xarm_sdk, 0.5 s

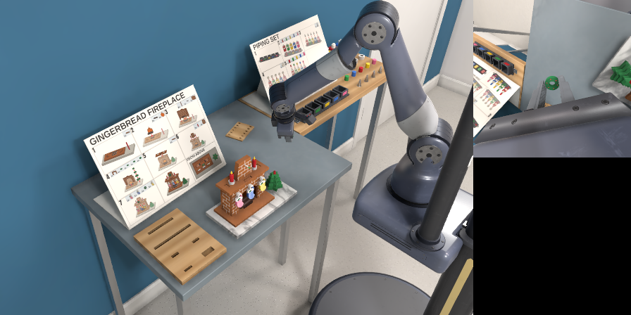R 477 87 140, 15 -42 -89, -56 71 -43, 27. Base. Camera -286 1085 1060, 55 -54 -63, -70 -71 0
arm.set_servo_cartesian([477.1, 86.6, 139.6, -154.4, -7.6, -145.3])
arm.set_gripper_position(210)
base.move(0.0, 0.0, 0.0)

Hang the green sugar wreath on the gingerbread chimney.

arm.set_servo_cartesian([447.7, 149.5, 149.3, -142.2, -28.9, -114.6])
arm.set_gripper_position(175)
